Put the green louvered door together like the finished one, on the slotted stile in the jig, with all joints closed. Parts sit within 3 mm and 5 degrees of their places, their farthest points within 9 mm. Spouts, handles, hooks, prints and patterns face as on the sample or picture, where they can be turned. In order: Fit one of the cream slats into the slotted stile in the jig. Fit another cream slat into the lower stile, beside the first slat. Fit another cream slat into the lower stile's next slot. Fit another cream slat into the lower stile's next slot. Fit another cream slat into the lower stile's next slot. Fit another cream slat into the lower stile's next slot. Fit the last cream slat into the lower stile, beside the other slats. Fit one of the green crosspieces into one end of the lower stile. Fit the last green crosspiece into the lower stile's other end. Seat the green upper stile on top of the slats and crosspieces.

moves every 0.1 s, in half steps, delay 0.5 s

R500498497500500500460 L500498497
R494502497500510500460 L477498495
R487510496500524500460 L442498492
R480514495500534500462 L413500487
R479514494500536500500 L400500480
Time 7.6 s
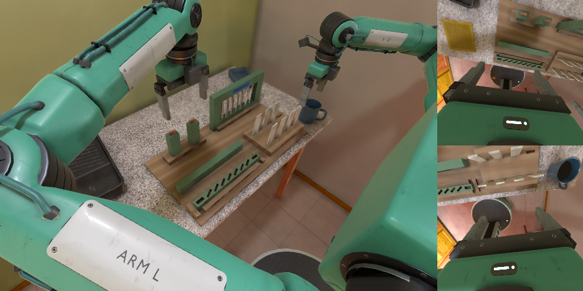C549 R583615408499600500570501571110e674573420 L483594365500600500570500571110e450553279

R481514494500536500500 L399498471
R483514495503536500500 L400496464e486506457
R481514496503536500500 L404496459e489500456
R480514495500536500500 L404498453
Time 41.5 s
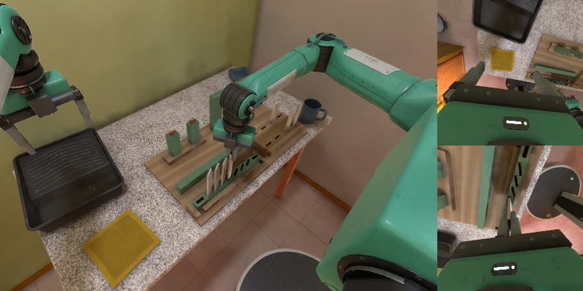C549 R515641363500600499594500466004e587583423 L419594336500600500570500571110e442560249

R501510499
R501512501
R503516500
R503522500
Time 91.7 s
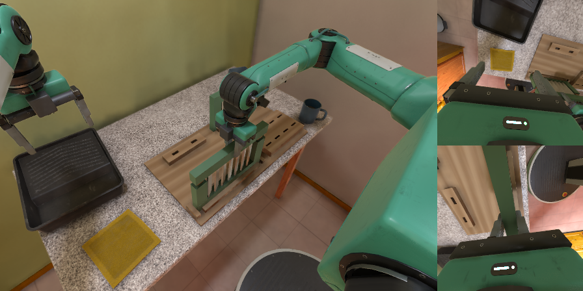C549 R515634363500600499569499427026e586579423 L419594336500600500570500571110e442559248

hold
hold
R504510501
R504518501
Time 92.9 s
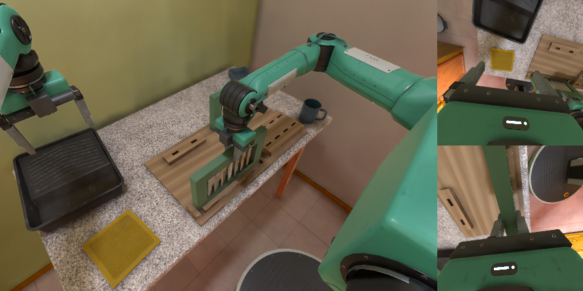C549 R515639363500600500569500427026e586582423 L419594336500600500570500571110e442559248

R506518503
R506504503500502500524
R506502503
hold
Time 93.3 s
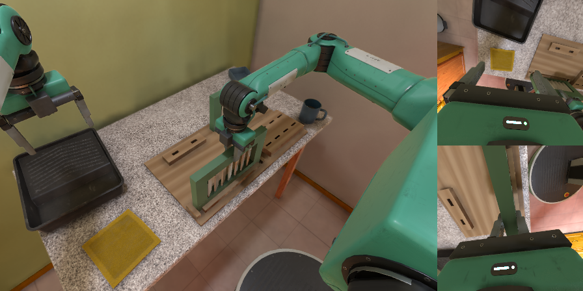C549 R515639363500600500569500427026e586583423 L419594336500600500570500571110e442559249

hold
R503490497
R501466499
R501438501500500500514
R507422504
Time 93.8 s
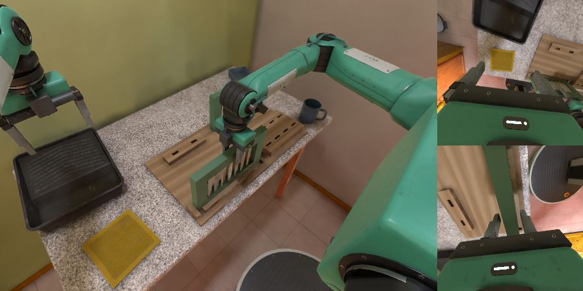C549 R515640363500600500568500427050e587583423 L418595336500600500570500571110e442559249

R513420509e514452505
R525426520
R533434529
R531450526
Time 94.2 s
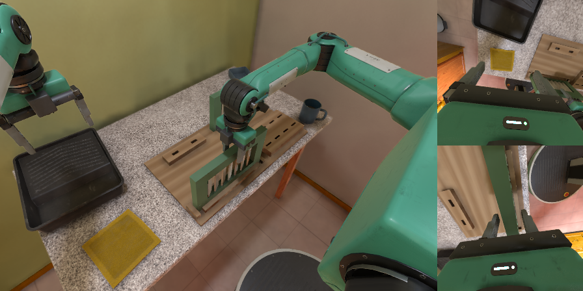C549 R516637363500600500568500427050e587581423 L419594336500600500570500571110e442559248

R523468519
R513484509
R506494503
hold
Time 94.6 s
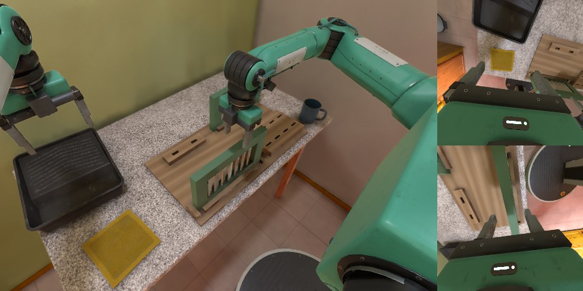C549 R518620365500600500568500427064e590571424 L419594336500600500570500571110e442560249

hold
hold
hold
R501500499
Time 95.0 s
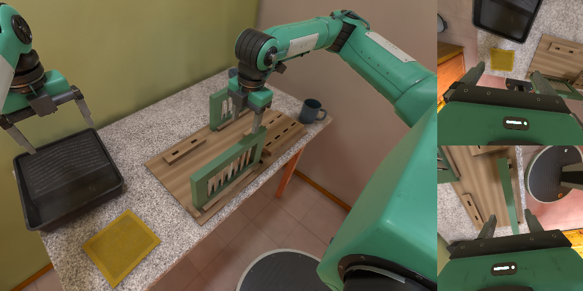C549 R523612370500600500568500427064e596568426 L419594336500600500570500571110e442559249

hold
hold
hold
hold
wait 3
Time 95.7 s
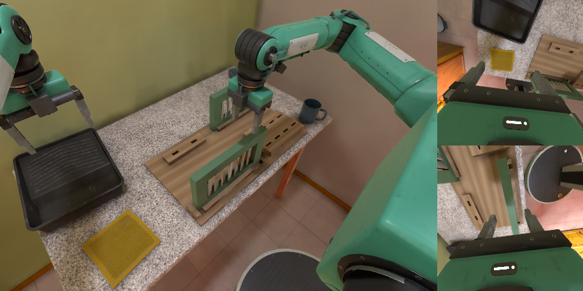C549 R523612370500600500568500427064e596568426 L419594336500600500570500571110e442560249

hold
hold
hold
hold
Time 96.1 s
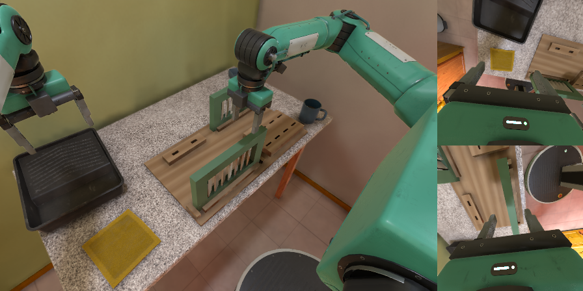C549 R523612370500600500568500427064e596568426 L419594336500600500570500571110e442560249

hold
hold
hold
hold
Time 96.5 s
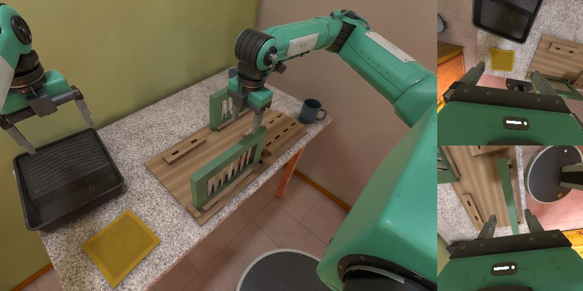C549 R523612370500600500568500427064e596568426 L419594336500600500570500571110e442560249

done
